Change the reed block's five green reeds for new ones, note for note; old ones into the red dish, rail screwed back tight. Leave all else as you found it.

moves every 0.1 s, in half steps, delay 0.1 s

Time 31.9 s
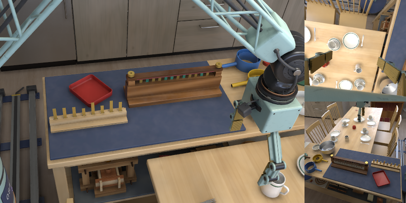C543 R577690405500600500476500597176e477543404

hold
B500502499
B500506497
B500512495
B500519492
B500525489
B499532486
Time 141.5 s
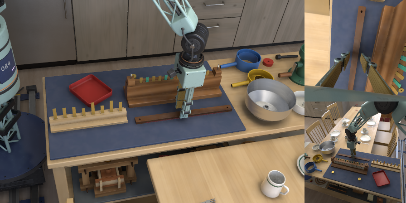C543 R546748510501600500475501597046e462583534

R502386502
R505388509
R514410527
R525436546
R539470573
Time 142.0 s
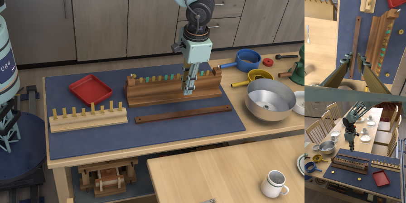C543 R548723514501600500476501597018e454570539

R550494593
R556508606
R556512606
R555510602
R550510595
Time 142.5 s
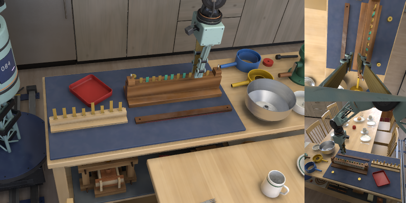C543 R562723540499600499476501597018e462577554

R539508575
R526506553
R514502525
hold
R500500498
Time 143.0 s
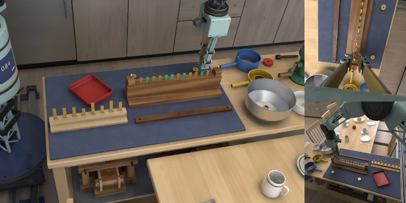C543 R568724552499600499475501597018e466581560

hold
hold
hold
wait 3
R500516500
R502532500
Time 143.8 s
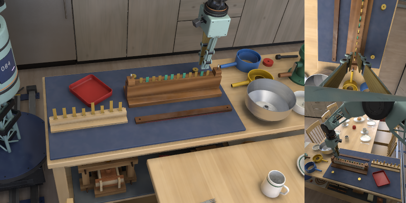C543 R568724551500600500475500597018e466581560

R502548500
R502548500
R500542500
R500534500
R500516500
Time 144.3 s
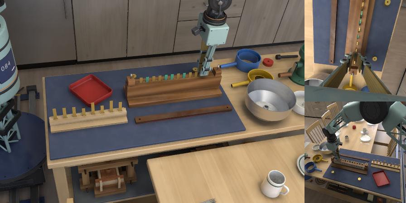C543 R568735551500600500475500597018e470587560

hold
hold
R500500500500500500482
R500500500
hold
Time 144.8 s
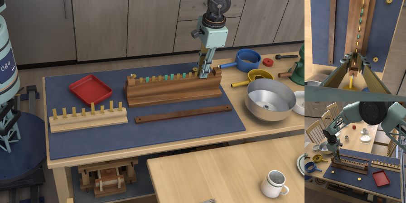C543 R568737551500600500475500597012e470587560

hold
hold
hold
R500478500
R500454500
R498434500
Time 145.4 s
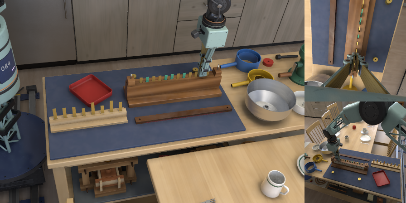C543 R568734551500600500475500597001e468585560

R500432500
R500430500
R500422500
R494416499
R488414498
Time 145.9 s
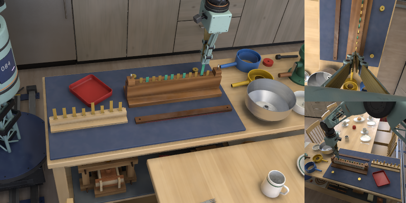C543 R568715551501600500475500597001e462575560

R474432498499498504500
R464462496499496506500
R444488495496492512500
R426496492494490515500
R406500491491486519500
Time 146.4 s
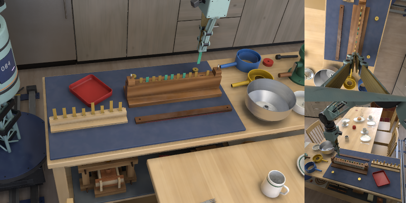C543 R558703550497600498472501596001e455566561

R390504489491486521500
R382506488491484521500
R378504489490486523500
R380504489490486523500
R380504489490486525500
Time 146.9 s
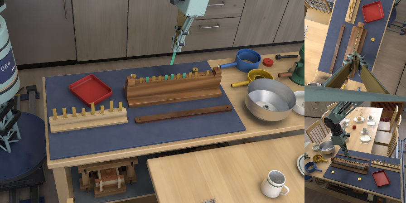C543 R530704548484598489460503591001e445554564

R381504487490484523500
R380504489490484523500
R380506489490484523500
R380510489488484524500
R382518488488484526500
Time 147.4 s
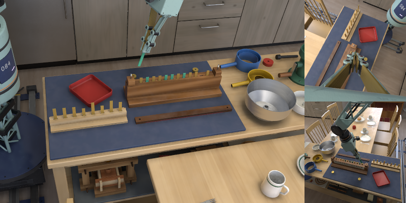C543 R500706545471593478446503584001e437546567

R384528490487482528500
R390542491488484524500
R396554492489490517500
R404566491492492511500
R410576492494492511500
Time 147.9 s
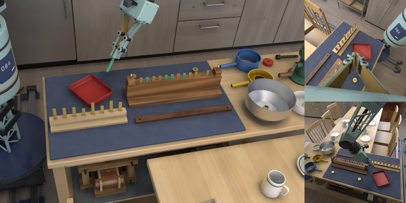C543 R471715542460585465436501577001e438548572

R422582494494492511500
R430582493493492509500
R446566496495494507500
R464546498497496504500
R482522499
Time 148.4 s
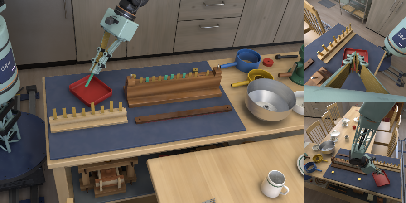C543 R454734540456579457431500572001e449558575

hold
hold
R502500500
hold
hold
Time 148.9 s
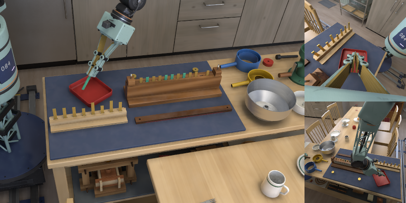C543 R452736540456579458431500572001e449558575

R500514500
R500530500
R502538500
R500532500
R500516500500498500500
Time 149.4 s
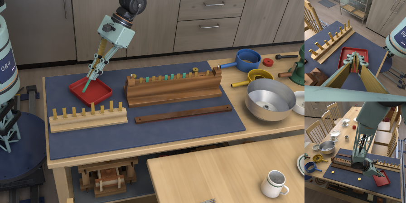C543 R453742540455579457431500572001e453564575

hold
hold
hold
R500500500500500500512
hold
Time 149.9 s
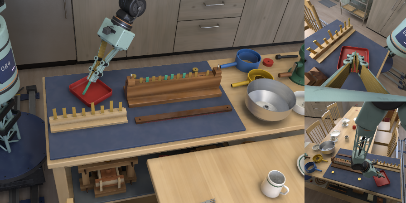C543 R452743540456579457430500571001e454564575

hold
hold
hold
hold
R501484494503506494500
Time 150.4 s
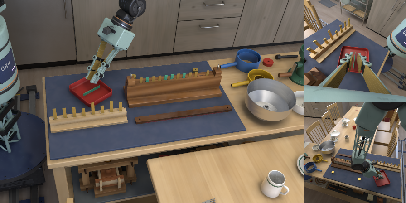C543 R452743540456579457430500571018e454564575

R502464486506512487500
R502442472511518480500
R504436462516522474500
R504440450517524472500
R505450440517524472500
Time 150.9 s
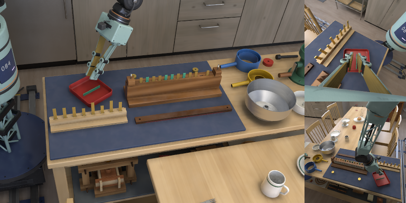C543 R453732534464588469440504580018e436546561

R508466436516524474500
R507476432517524472500
R508490424515524472500
R507498416515524472500
R510506410512522474500
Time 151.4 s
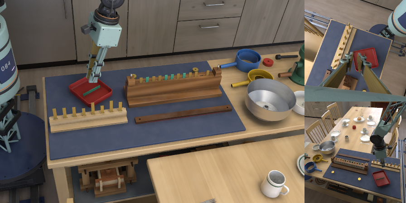C543 R455725516482598489460503592018e419536540

R510508408512522474500
R508508424510518477500
R505506444506512485500
R502502472501506492500
hold
